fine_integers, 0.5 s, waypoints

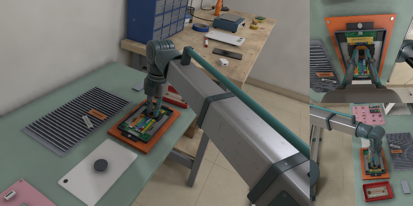R 682 -414 33, 0 0 -100, -100 0 0, 16. Camera 403 129 509, 37 -72 -58, -85 -51 10
68223,-41434,3348,-22212,22209,-66,1632

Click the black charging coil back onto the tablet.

68181,-41435,3345,-22211,22208,-77,2849
